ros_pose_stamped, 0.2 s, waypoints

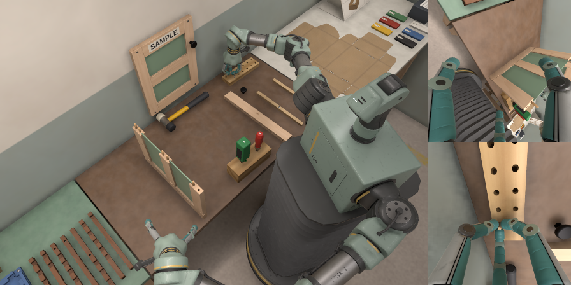R 129 -765 39, 5 -9 -99, 22 97 -8, 6, tips 0 -11 146, 10 5 146, -10 6 146. L 611 26 239, 0 -59 -81, 57 -67 49, 142, tips 0 82 147, 72 -42 146, -72 -42 146. Base. Camera 539 349 1233, -14 -52 -84, -95 31 -3
right_pose: {position: {x: 0.1289, y: -0.7651, z: 0.0389}, orientation: {x: 0.109, y: 0.993, z: -0.043, w: 0.029}}
right_gripper: {position: 0.0061}
right_thumb: {thumb_x: 0.0000, thumb_y: -0.0109, thumb_z: 0.1460}
right_index: {index_x: 0.0098, index_y: 0.0054, index_z: 0.1460}
right_middle: {middle_x: -0.0095, middle_y: 0.0056, middle_z: 0.1462}
left_pose: {position: {x: 0.6111, y: 0.0264, z: 0.2387}, orientation: {x: 0.908, y: 0.281, z: -0.092, w: 0.297}}
left_gripper: {position: 0.1421}
left_thumb: {thumb_x: 0.0000, thumb_y: 0.0820, thumb_z: 0.1465}
left_index: {index_x: 0.0716, index_y: -0.0416, index_z: 0.1463}
left_middle: {middle_x: -0.0716, middle_y: -0.0415, middle_z: 0.1465}
base: {forward: 0.0000, left: 0.0000, turn_left: 0.000}

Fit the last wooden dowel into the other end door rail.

right_pose: {position: {x: 0.1294, y: -0.7648, z: 0.0491}, orientation: {x: 0.108, y: 0.993, z: -0.046, w: 0.024}}
right_gripper: {position: 0.0000}
right_thumb: {thumb_x: 0.0000, thumb_y: -0.0089, thumb_z: 0.1460}
right_index: {index_x: 0.0068, index_y: 0.0044, index_z: 0.1450}
right_middle: {middle_x: -0.0065, middle_y: 0.0036, middle_z: 0.1452}
left_pose: {position: {x: 0.6111, y: 0.0265, z: 0.2387}, orientation: {x: 0.908, y: 0.281, z: -0.092, w: 0.297}}
left_thumb: {thumb_x: 0.0000, thumb_y: 0.0816, thumb_z: 0.1469}
left_index: {index_x: 0.0715, index_y: -0.0415, index_z: 0.1464}
left_middle: {middle_x: -0.0713, middle_y: -0.0417, middle_z: 0.1464}
base: {forward: -0.0001, left: -0.0001, turn_left: 0.000}
